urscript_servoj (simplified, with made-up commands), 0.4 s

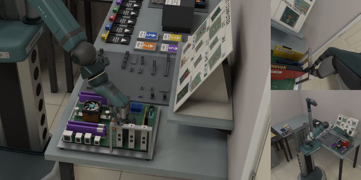R joints -61 44 86 10 0, 376 602 151, 2 4 -100, 48 87 5, 3, tips 15 34 125, 16 59 126, 7 45 70. Torso joints 624. Base. Camera 1377 803 1040, -79 -12 -60, -16 99 2
servoj([-1.0654, 0.7731, 1.5078, 0.1685, -0.0006])
rq_move(248)
set_thumb([0.015, 0.034, 0.125])
set_index([0.016, 0.059, 0.126])
set_middle([0.007, 0.045, 0.070])
set_torso([0.624])
set_base([0.000, 0.000, 0.0000])

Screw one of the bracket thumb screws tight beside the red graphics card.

rq_move(239)
set_thumb([0.007, 0.033, 0.124])
set_index([0.025, 0.060, 0.126])
set_middle([0.007, 0.045, 0.069])
set_base([0.000, 0.000, 0.0002])
